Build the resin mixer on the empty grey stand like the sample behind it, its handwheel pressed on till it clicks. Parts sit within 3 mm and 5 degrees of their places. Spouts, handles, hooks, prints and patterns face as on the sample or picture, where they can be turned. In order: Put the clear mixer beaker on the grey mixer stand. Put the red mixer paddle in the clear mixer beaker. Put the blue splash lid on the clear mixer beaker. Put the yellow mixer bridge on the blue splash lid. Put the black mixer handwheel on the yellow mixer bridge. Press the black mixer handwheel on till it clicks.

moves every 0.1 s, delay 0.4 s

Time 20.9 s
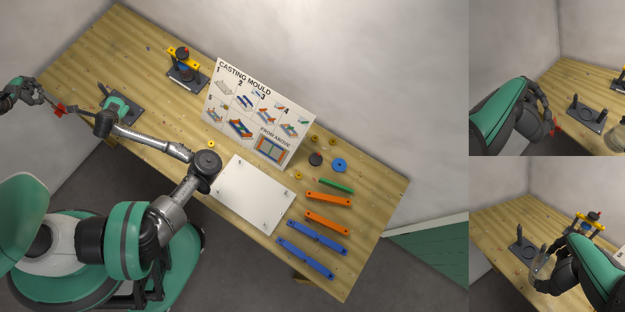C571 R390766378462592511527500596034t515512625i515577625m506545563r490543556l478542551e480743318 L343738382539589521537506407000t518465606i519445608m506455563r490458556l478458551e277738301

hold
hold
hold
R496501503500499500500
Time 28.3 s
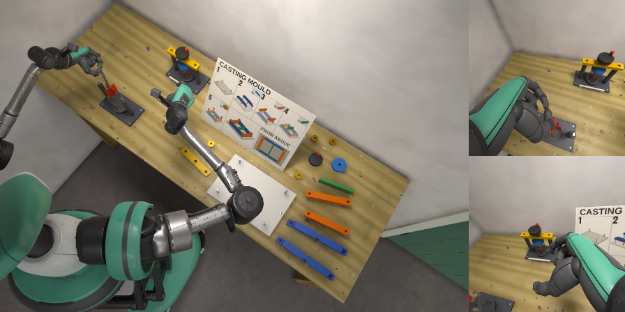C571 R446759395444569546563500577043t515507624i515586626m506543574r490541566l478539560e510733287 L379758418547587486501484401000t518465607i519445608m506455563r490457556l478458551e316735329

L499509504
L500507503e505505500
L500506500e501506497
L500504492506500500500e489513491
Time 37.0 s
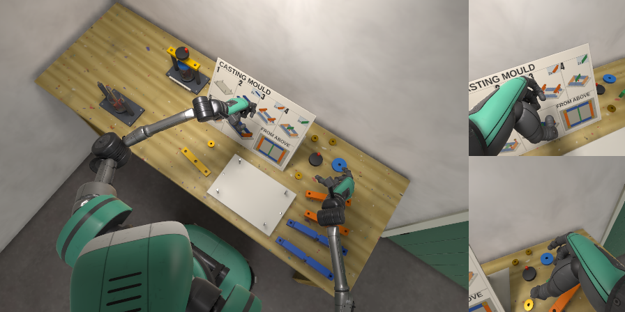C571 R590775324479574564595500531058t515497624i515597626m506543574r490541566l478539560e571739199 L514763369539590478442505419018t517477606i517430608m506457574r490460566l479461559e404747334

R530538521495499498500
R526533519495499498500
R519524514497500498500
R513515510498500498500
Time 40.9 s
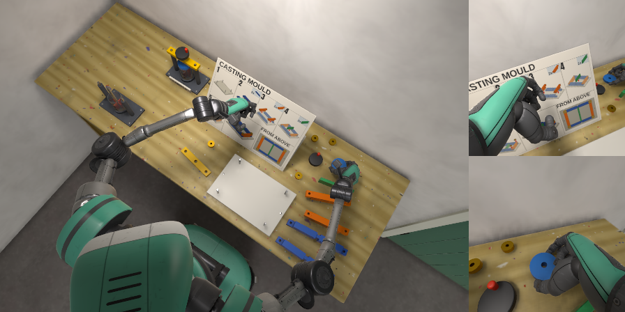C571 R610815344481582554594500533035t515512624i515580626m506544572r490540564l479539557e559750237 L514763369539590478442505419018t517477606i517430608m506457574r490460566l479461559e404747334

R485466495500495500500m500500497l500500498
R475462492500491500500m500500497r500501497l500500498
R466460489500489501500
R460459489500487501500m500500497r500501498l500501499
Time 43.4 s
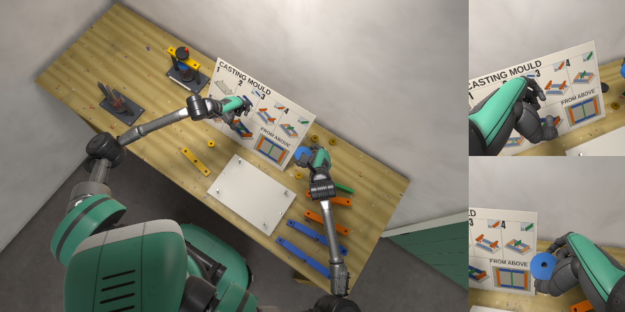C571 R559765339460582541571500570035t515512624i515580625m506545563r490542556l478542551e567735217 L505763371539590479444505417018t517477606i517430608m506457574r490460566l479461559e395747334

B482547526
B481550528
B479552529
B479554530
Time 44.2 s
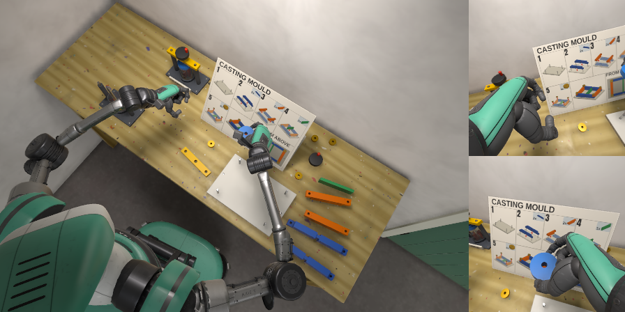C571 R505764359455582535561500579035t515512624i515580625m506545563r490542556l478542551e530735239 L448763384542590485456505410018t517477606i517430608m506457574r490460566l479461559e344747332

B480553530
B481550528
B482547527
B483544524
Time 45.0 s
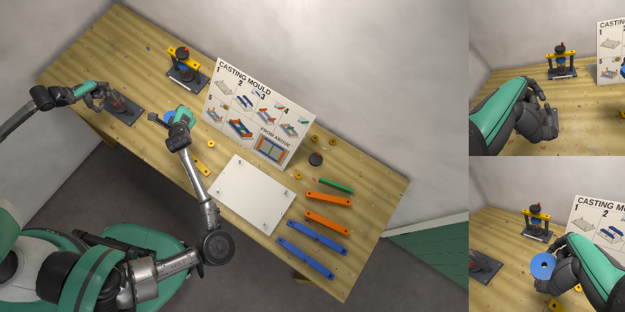C571 R437764374449582527547500588035t515512624i515580625m506545563r490542556l478542551e485735259 L376763388544590492472505404018t517477606i517430608m506457574r490460566l479461559e286747321

B493519510
B495512507
B498507503
hold
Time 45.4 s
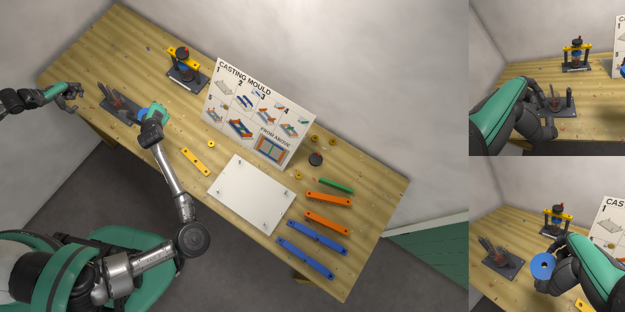C571 R419764376448582525543500590035t515512624i515580625m506545563r490542556l478542551e470735263 L357763387544590494476505403018t517477606i517430608m506457574r490460566l479461559e269747315

hold
hold
hold
hold
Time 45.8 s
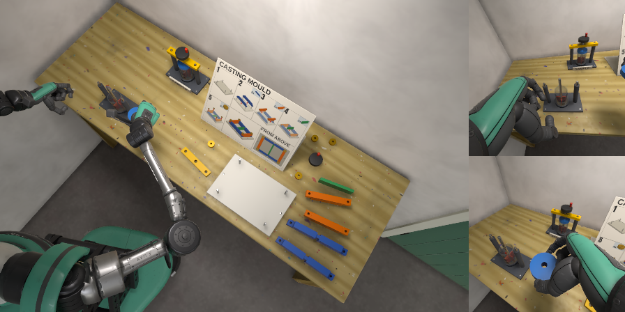C571 R415764376448582524542500591035t515512624i515580625m506545563r490542556l478542551e466735264 L353763387544590494477505403018t517477606i517430608m506457574r490460566l479461559e264747314

hold
hold
hold
R498500505500499500500
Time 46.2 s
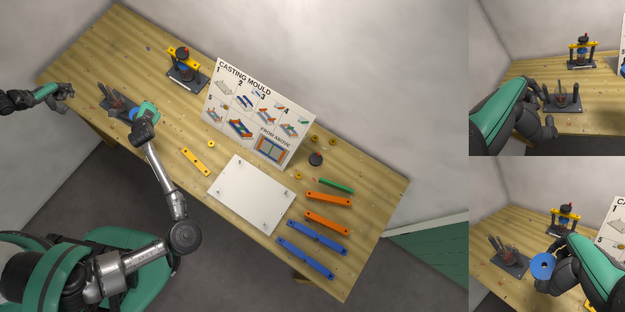C571 R415764376448582524542500591035t515512624i515580625m506545563r490542556l478542551e466735264 L354763387544590494477505403018t517477606i517430608m506457574r490460566l479461559e265747314

R494499512500498500500
R487499523500495500500
R482501532500494500500
R477502541500492500500
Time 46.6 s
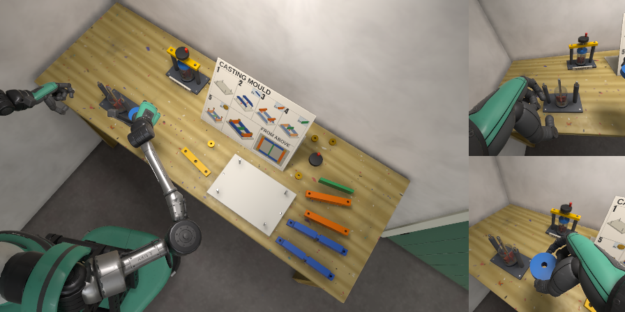C571 R415764376448582524542500591035t515512624i515580625m506545563r490542556l478542551e466735265 L354763387544590494477505403018t517477606i517430608m506457574r490460566l479461559e264747314

R473503546500492500500
R470503548500492500500
R469505547500493500500
R471505542501494500500
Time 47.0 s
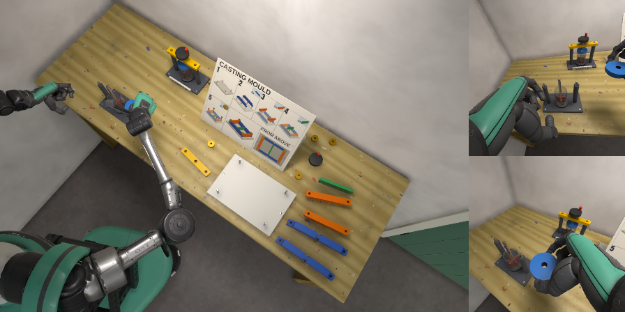C571 R407765391446582518532500595035t515512624i515580625m506545563r490542556l478542551e458736277 L354763387544590494477505403018t517477606i517430608m506457574r490460566l479461559e264747314

R474505535501495500500
R481503525501496500500
R488502516
R495501508
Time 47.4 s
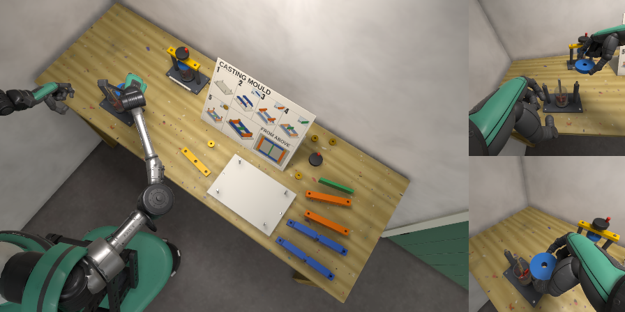C571 R396767408444582512523501597035t515512624i515580625m506545563r490542556l478542551e440735294 L354763387544590494477505403018t517477606i517430608m506457574r490460566l479461559e265747314

hold
hold
hold
hold
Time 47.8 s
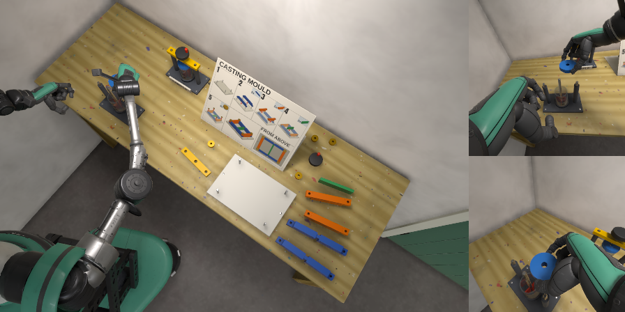C571 R391768414443582511520500598035t515512624i515580625m506545563r490542556l478542551e428732301 L354763387544590494477505403018t517477606i517430608m506457574r490460566l479461559e264747314

R495501498
R490501497
R482503495
R477503494
R477505494500499500500
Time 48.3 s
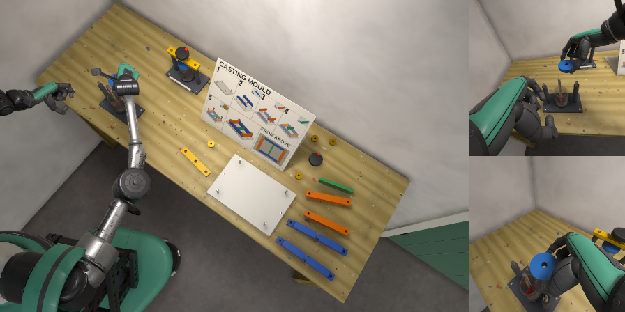C571 R391768414443582512520500598035t515512624i515580625m506545563r490542556l478542551e428732300 L354763387544590494477505403018t517477606i517430608m506457574r490460566l479461559e265747314

R483505495
R491507497
R497507498
R500509500500500499500
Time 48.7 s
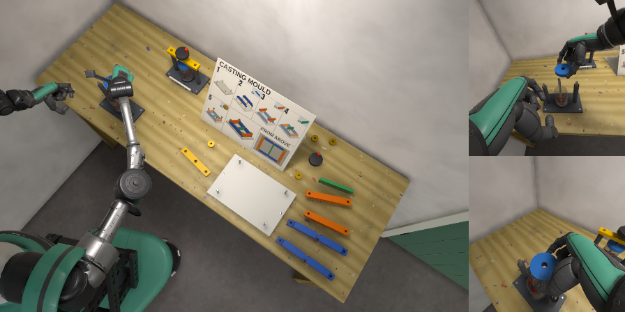C571 R383769412443582512520500598035t515512624i515580625m506545563r490542556l478542551e428733300 L354763387544590494477505403018t517477606i517430608m506457574r490460566l479461559e264747314

R500510500500500498500
R499516500499500496500
R499522500499500494500
R500528500498500492500
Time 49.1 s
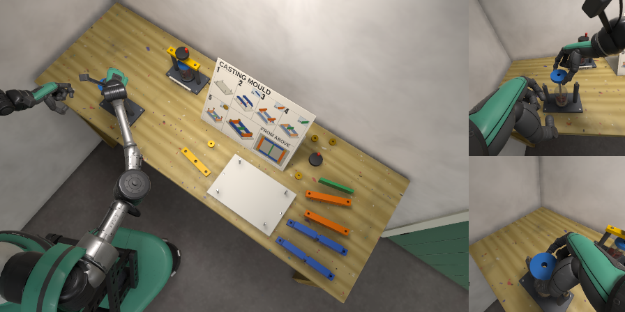C571 R380773411444582511519500598035t515512624i515580625m506545563r490542556l478542551e427735300 L354763387544590494477505403018t517477606i517430608m506457574r490460566l479461559e264747314

R500528500498500491500
R500523500499500493500t502515499i501485498r500501499
R500516500500500495500
R500510499
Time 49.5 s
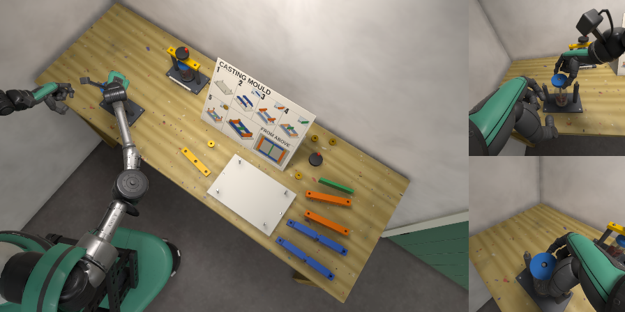C571 R380779411449585510519500598035t515512624i515580625m506545563r490542556l478542551e424736301 L354763387544590494477505403018t517477606i517430608m506457574r490460566l479461559e264747314

R499507499
R497504500
R495502501
R496501501500500503500
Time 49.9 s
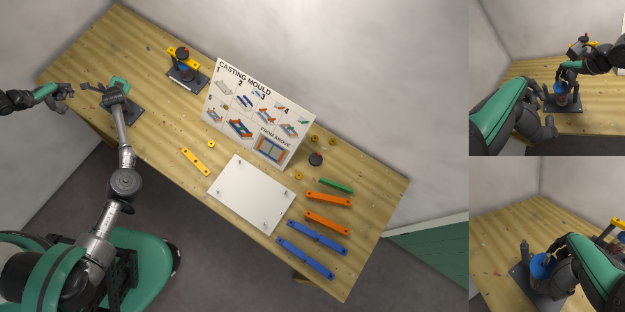C571 R381789411457590509519500598035t516512625i514580625m506545563r490543556l478542551e420737301 L354763387544590494477505403018t517477606i517430608m506457574r490460566l479461559e264747314

R501503500501500507500
R505506499502500511500
R506506498502500511500
R504504499502500508500
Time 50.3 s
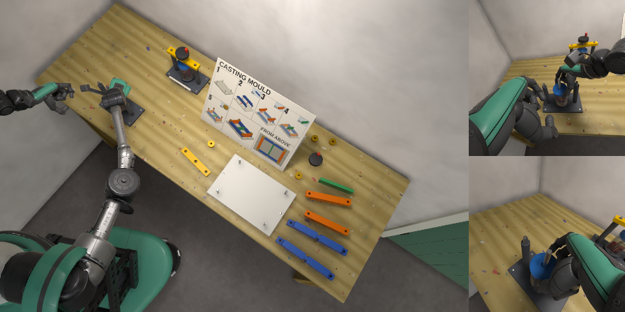C571 R379790412456590509519500598035t516512625i514580625m506545563r490543556l478542551e418737302 L354763387544590494477505403018t517477606i517430608m506457574r490460566l479461559e265747314

hold
hold
Rt500515498i502485498
hold
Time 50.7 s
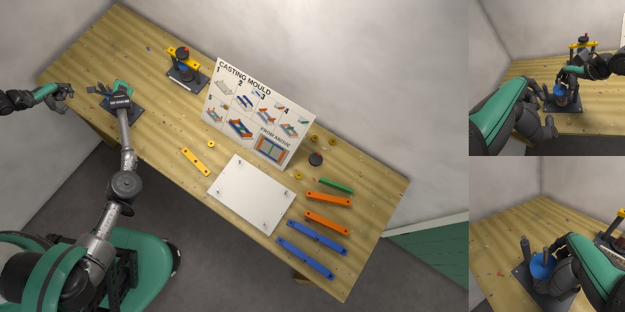C571 R380792412444582511519500598035t516512625i515580625m506545563r490543556l478542551e420741300 L354763387544590494477505403018t517477606i517430608m506457574r490460566l479461559e264747314

Rt500508499i501492499
R500500500t500501500i499500500
Rt500499500i499501500
Rt500499500i499502500
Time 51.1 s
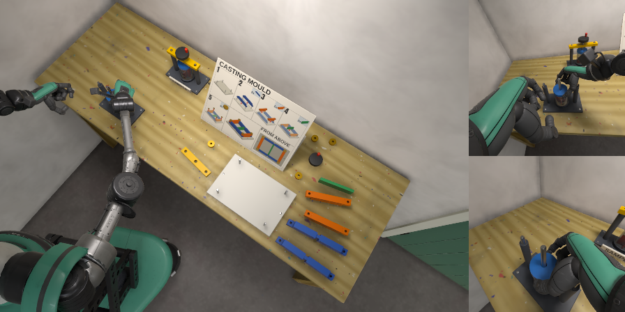C571 R380792412444582512519499598036t516512624i515580625m506545563r490543556l478542551e420741300 L354763387544590494477505403018t517477606i517430608m506457574r490460566l479461559e264747314

R502497499t500498500i500502500
R505491499t500498500i500503500
R509480498t499496500i500504500m500499504r500499504l500499503
R513469497t499498500m500498507
R518465495500501500500m500498507r500498507l501498506
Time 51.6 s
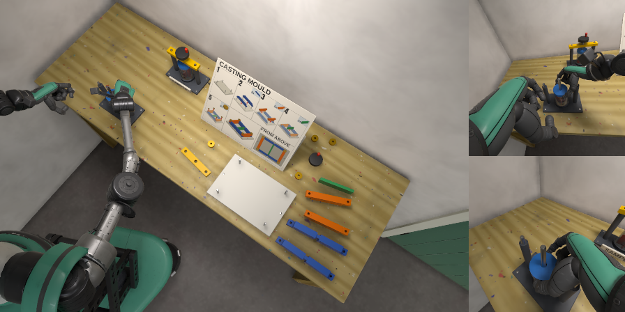C571 R381792411444582511519500598039t516510624i514583625m506545563r490543556l478542551e421741300 L354763387544590494477505403018t517477606i517430608m506457574r490460566l479461559e264747314

R519467493i501501500m500500506
R522476486499502500500m500501504r500501503l500500503
R527487474499505499500m500501503r500500502l500500502e540505477
R533499463499507499500r500500502
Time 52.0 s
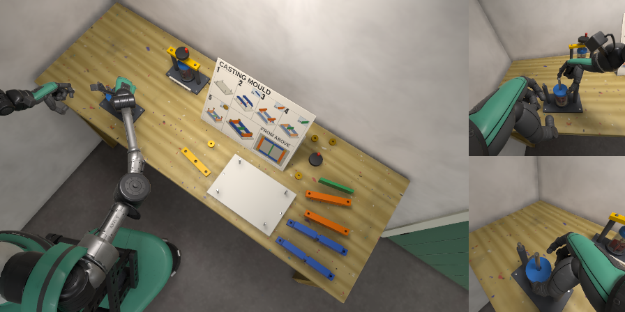C571 R386781410444582512520500598043t515507624i514586625m506543569r490541561l478540555e429738298 L354763387544590494477505403018t517477606i517430608m506457574r490460566l479461559e264747314

R536508457500509499500m500500501r500499502
R538513455500509499500l501500501
R539517457499509499500
R541519460499509499500
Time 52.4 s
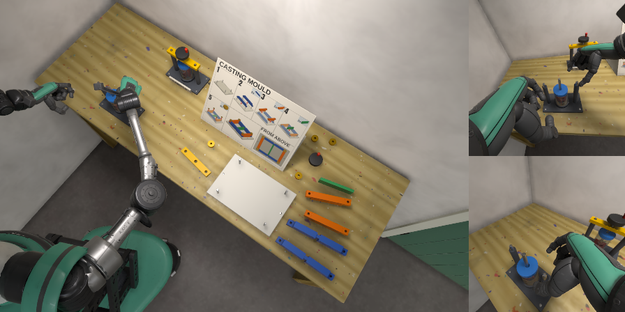C571 R398776399446583515527500596044t515507624i515587625m506544574r490541565l478539559e444739289 L354763387544590494477505403018t517477606i517430608m506457574r490460566l479461559e264747314

R542520463499510499500
R544520464499510499500
R545519465499509499500
R546519465499509498500
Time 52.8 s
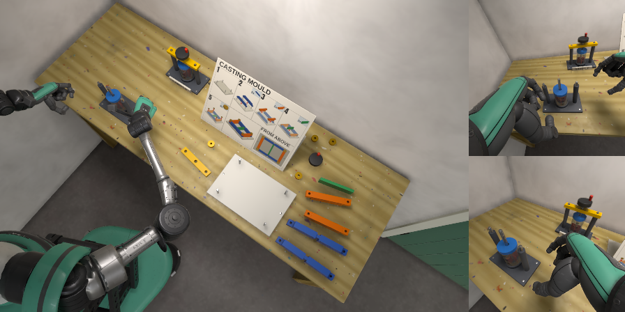C571 R414783383450584522540500592044t515507624i515587625m506544574r490541566l479539559e459741272 L354763387544590494477505403018t517477606i517430608m506457574r490460566l479461559e264747314

R546519466499509498500
R546519467499509499500
R546519467499509499500
R546519468499509499500
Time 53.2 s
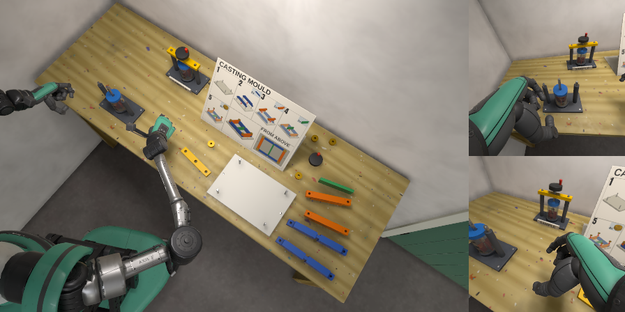C571 R432790369455585528552499585043t515507624i515587625m506544574r490541566l479539559e468739256 L354763387544590494477505403018t517477606i517430608m506457574r490460566l479461559e264747314

R546519468499510499500
R544518470499509499500
R540516473499508499500
R533513479499506499500
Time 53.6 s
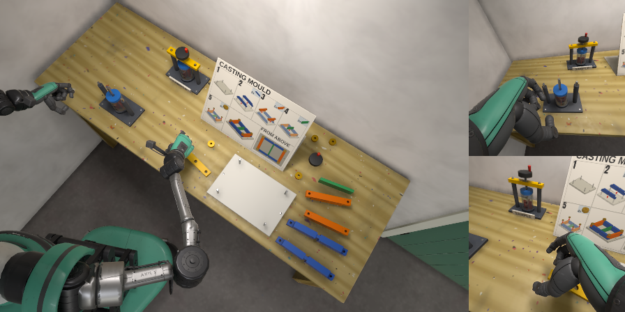C571 R449797357460586532561500579043t515507624i515587625m506544574r490541566l479539559e473734242 L354763387544590494477505403018t517477606i517430608m506457574r490460566l479461559e264747314

R523509485499505499500
R513505491
R505502496
hold
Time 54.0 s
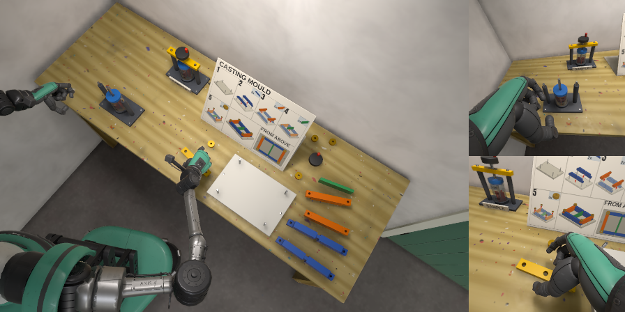C571 R466805346465587535570500571043t515507624i515587625m506544574r490541566l479539559e475729234 L354763387544590494477505403018t517477606i517430608m506457574r490460566l479461559e264747314

hold
hold
R497503502t500505500i500494500
R494507504t500511500i500489500
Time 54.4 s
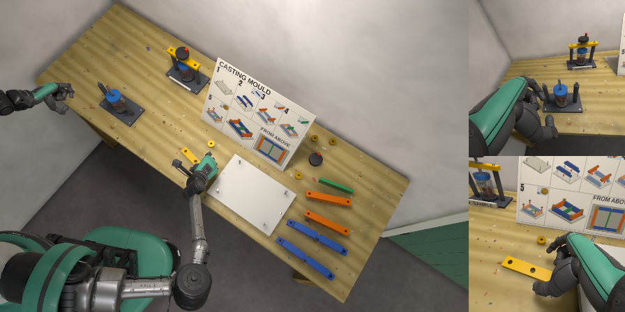C571 R468806344465587536572500570043t515507624i515587625m506544574r490541566l479539559e475728233 L354763387544590494477505403018t517477606i517430608m506457574r490460566l479461559e264747314

R491512507t500503500i500496500
R490516508t500507500i500493500m500500498r500500498l500500499
R491517507t500501500i500497500m500500501r500499500l500500501
R494516504t500503500m500500501r500500501l500500501
R497513502i500497500r500500501
